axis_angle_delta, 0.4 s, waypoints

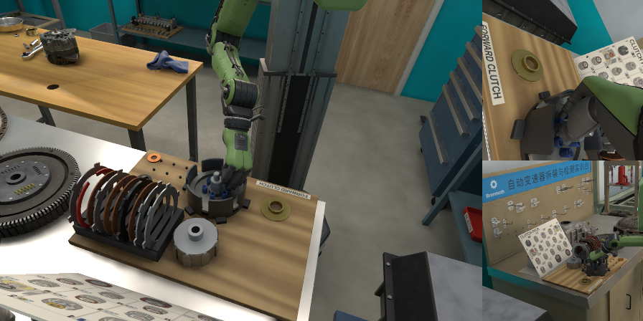R 368 -274 62, 7 -33 -94, 98 21 0, 2, tips 15 34 125, 16 59 126, 6 44 67, -10 42 59. Base. Camera 902 -330 617, -74 11 -66, 9 99 7

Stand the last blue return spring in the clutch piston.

position: 0.0 0.0 0.0; gripper: 0.8; thumb: 0.0 -0.4 0.0; index: 0.0 0.4 0.0; middle: 0.0 0.0 0.1; ring: 0.0 -0.1 0.1
base: 0.0 0.0 0.0
